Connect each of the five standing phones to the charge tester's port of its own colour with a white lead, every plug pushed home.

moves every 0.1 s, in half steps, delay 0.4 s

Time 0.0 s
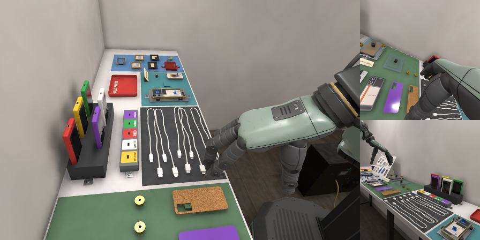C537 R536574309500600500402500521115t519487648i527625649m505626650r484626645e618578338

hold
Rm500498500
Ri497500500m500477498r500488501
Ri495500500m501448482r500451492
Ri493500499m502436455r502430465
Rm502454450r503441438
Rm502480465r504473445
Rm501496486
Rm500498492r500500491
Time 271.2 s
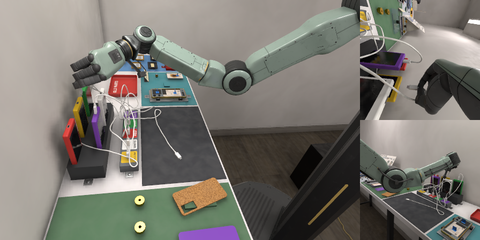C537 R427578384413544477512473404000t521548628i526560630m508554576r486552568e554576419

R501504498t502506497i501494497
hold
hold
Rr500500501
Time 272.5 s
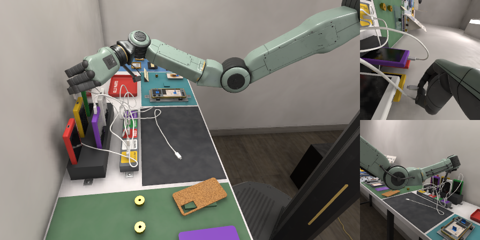C537 R426581383413543475514473405000t520547629i526560630m508554576r486552568e552575420

hold
R501500498
hold
R500502500
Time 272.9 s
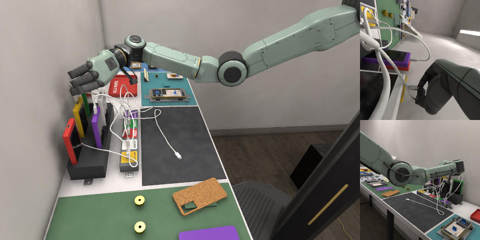C537 R426582383415538462526468409000t520547629i526560630m508554576r486552568e549570422

hold
hold
hold
hold
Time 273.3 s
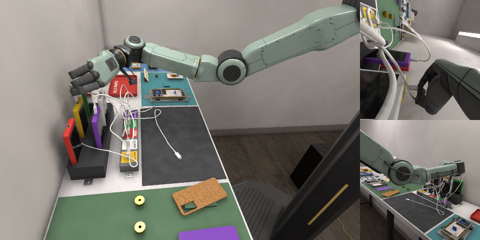C537 R426582383415538462526468409000t520547629i526560630m508554576r486552568e549570422

R502500501
hold
R500502500
R500504500
hold
R500504500
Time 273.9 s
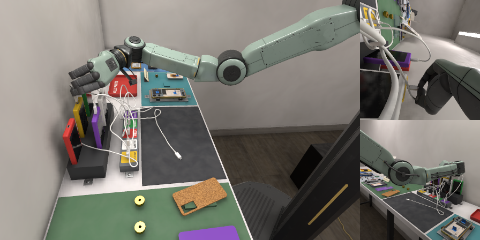C537 R427582383415538462526468409000t520547629i526560630m508554576r486552568e549571422

R500504500
R500504500t503507497i501494496
Rt503509496i502493495
Rt503510495i502491494
Rt503511495i501490494
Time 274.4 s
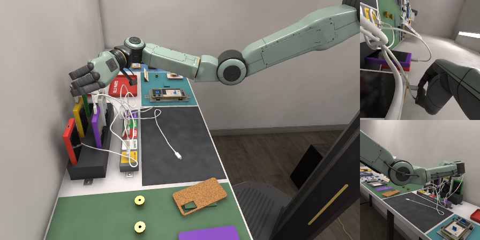C537 R427583383415538462526468409000t520547629i525560630m508554576r486552568e549570422

Rt503512494i500489493
Rt503513493i501488492
R500502500
R500498500
R500494500
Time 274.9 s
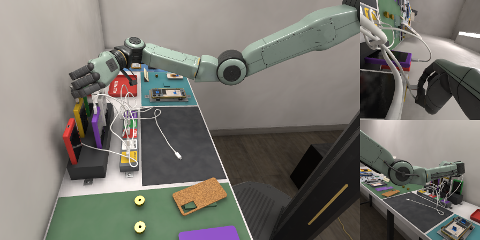C537 R427583383415538462526468409000t521548628i527560630m508554576r486552568e549570422

R498494499504508495500t503509495i501491494
R497496497508516491500t502506497i500494497r500500499
R498498496509518492500
R497496497508516494500t503506497
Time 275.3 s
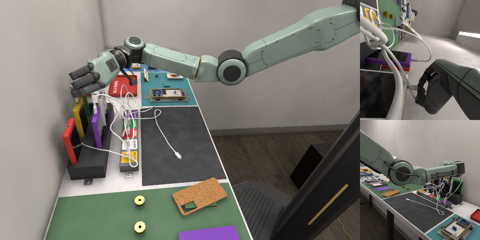C537 R427583383415538462526468409000t520548628i526560630m508554576r486552568e549570422

R498498499504510495500
R500498500
Rr500500501
R500500500
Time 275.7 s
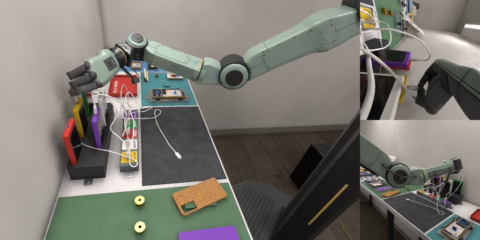C537 R426582383414545475513473405000t520548628i525560630m508554576r486552567e552575419

hold
R500500500
hold
R498500499
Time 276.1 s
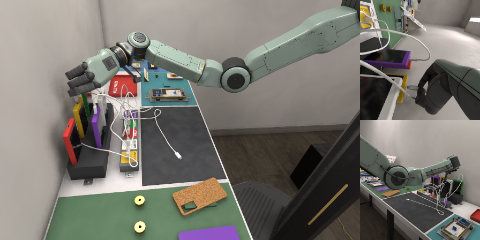C537 R426582383414546477511473404000t520548628i525560630m508554576r486552568e553575419

R498500496
R498502496
hold
R500504500
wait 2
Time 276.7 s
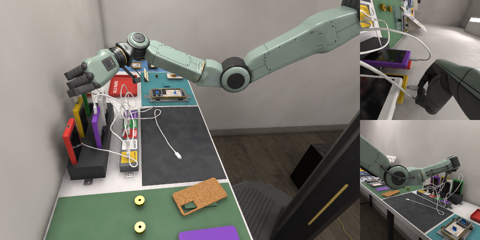C537 R425583382414546477511473404000t520548628i525560630m508554576r486552568e553575418

R500504500
hold
Rt503507497
Rt503508496i501492495
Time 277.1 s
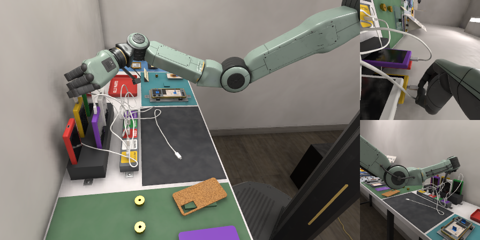C537 R425583382414546477512473404000t520548628i525560630m508554576r486552568e553575418

Rt504510495i502491494
Rt504511495i502490494
Rt504512494i502489493
Rt504513493i502488492
R499500502t504513493i502488492
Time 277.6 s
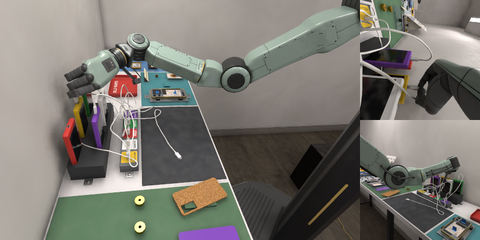C537 R425583382414546477512473404000t520548628i526560630m508554576r486552568e553575418

R499498502
Rt503511494i501489493
R500500503t503507496i501493496r500500499
Rt503506497i501494497
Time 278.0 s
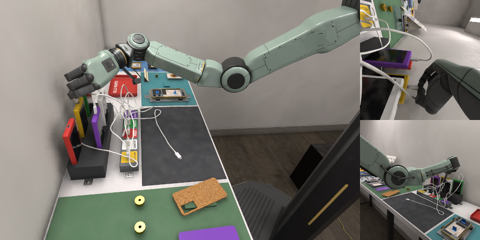C537 R425583382414546477511473404000t520548628i526560630m508554576r486552568e553575418

R499502502
R500504500
R500504500
Rt502508496i500493496r500500501
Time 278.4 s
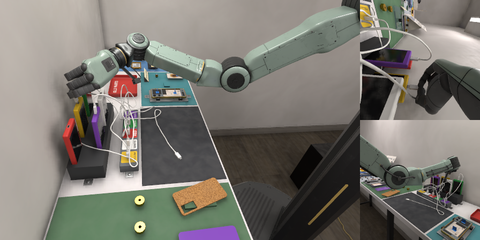C537 R425583383414546477511473404000t520548628i526560630m508554576r486552567e553575419

Rt503509496i501492495
Rt503510495i501491494
Rt504509496i502492495
Rt504510495i502491494
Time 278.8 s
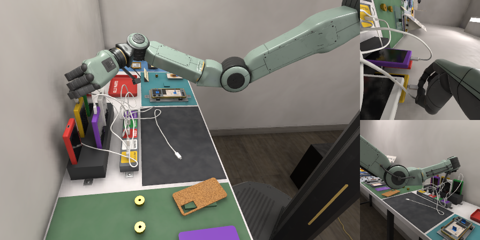C537 R425583383414546477511473404000t520548628i526560630m508554576r486552567e552575419

Rt503511494i500490494
Rt503513493i501488492
Rt504512494i503489493
R503502500t504513493i502488492
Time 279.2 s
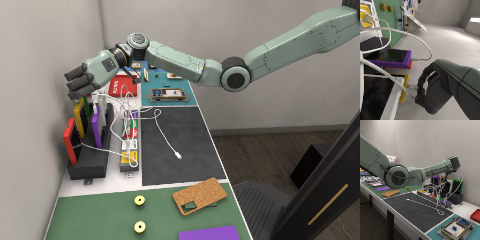C537 R425583383414546477511473404000t521548628i527560630m508554576r486552568e552575419

R504502501
R504502501t504512494i502489493
R503504503t504513493i502488492
R503504503
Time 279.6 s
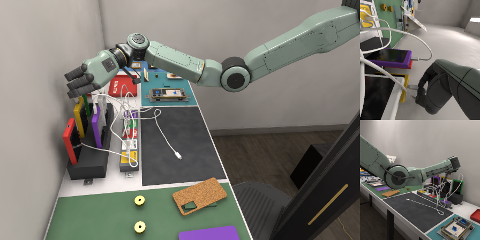C537 R426583383414546477511473404000t520548628i526560630m508554576r486552568e553575419

hold
hold
hold
R502506501
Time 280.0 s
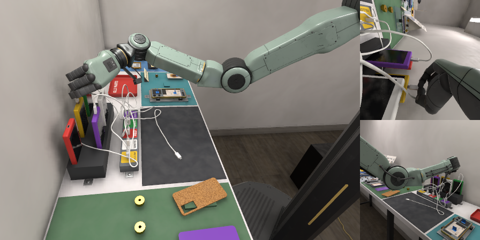C537 R426583383414546477511473404000t520549628i526560630m508554576r486552568e553576419

R504506501
R503508500
hold
R500508500
hold
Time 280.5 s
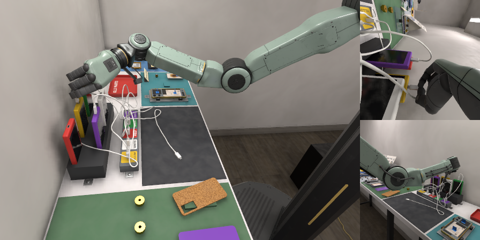C537 R426583383414546477511473404000t520549628i526560630m508554576r486552568e554576419

hold
hold
hold
hold
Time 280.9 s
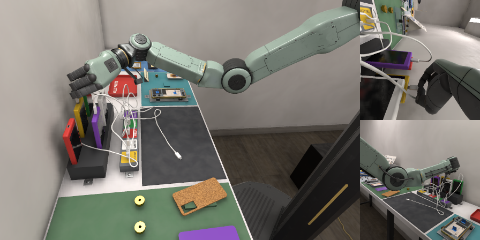C537 R427584383414546477511473404000t520549628i526560630m508554576r486552568e554576419

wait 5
R499510502
hold
R499512502
R499514502
R500514500
hold
R500514500
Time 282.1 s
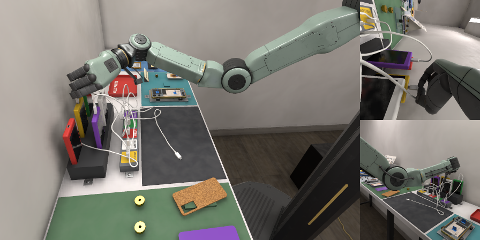C537 R427584383414546477512473404000t520549628i526560630m508554576r486552568e554576419

R500514503
R499514502
R498514499
hold
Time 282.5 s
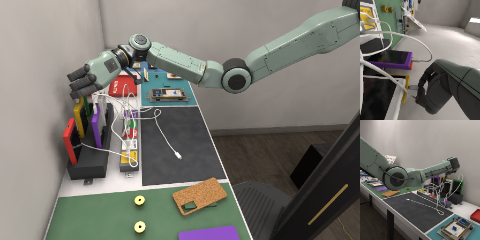C537 R427584383414546477511473404000t520549628i526560630m508554576r486552568e554576419

R499514502
hold
hold
hold
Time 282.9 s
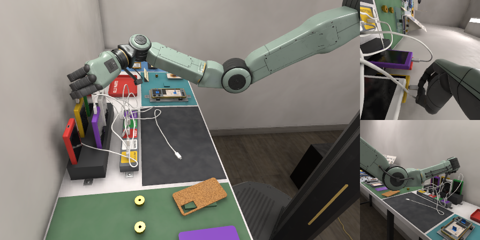C537 R427584383414546477511473404000t520549628i526560630m508554576r486552568e554576419

R499516502
R500518503
R500520503
R499522502
R497522500
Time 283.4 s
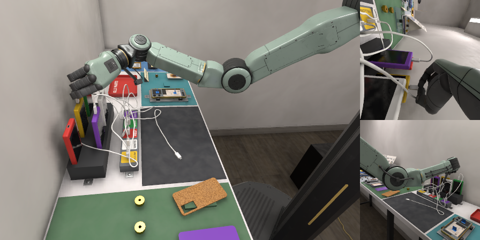C537 R427584383414546477512473404000t520549628i526560630m508554576r486552568e554576419

R498518499
R500518500
R499520502
hold
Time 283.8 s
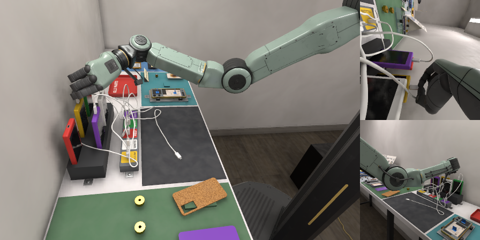C537 R427585383414545477511473404000t520549628i526561630m508554576r486552568e554576419

R498522499
hold
R499524502
R497524500
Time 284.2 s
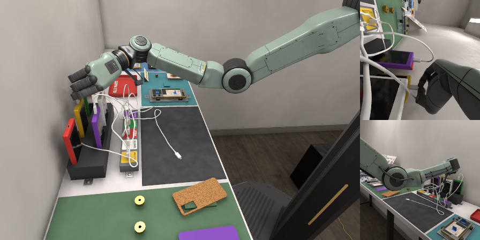C537 R427585384414545477512473405000t520549628i526561630m508554576r486552568e554576419

hold
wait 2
R498516499
R498510499
R498506499
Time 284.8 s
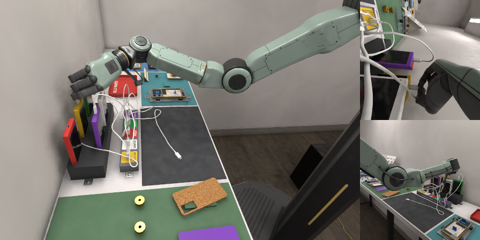C537 R427585384414545477512473405000t520549628i526561630m508554576r486552568e554576419

R500500500
R500498500
R500496500
Rt504510495i502489494
Rt503507497i501492496r500500499
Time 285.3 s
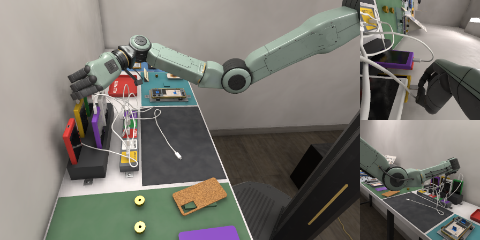C537 R427585384414546477511473404000t520549628i526561630m508554576r486552568e554577419

Rt503505498i501494497
hold
Rt503506497
Ri501493496
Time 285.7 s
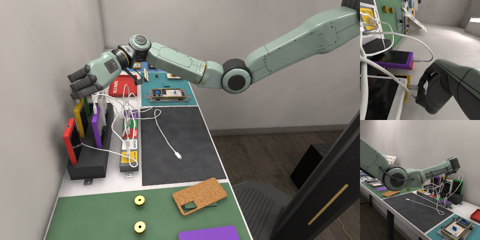C537 R427585384414546477511473404000t520549628i525560630m508554576r486552568e554577419

R500500500t503505497i501495497m500500501r500500502
R500504500t502498499i499504499m500499506r500498506
Rt502491500i498513500m500501509r500500508
Rt502488501i498516501m500499511r500498510
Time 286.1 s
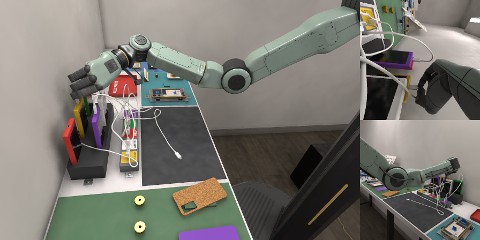C537 R427585384414546477511473404000t520548629i526560630m508554576r486552567e554577419

Rt502488502i498514501m500499508r500498508
R500504500t502491501i499506500
Rt502493501i499501500
Rt503494501
